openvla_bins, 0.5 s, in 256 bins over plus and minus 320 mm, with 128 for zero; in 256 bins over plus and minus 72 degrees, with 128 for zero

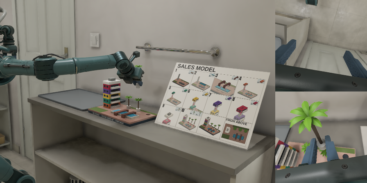R 1 -41 1409, 35 43 83, 89 12 -44, 19. L -788 -165 1817, -2 98 21, -74 -15 66, 110. Base. Camera 1216, 2 -98 -21

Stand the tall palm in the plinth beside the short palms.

145 166 121 128 140 131 22 128 128 128 128 128 128 255 128 128 128
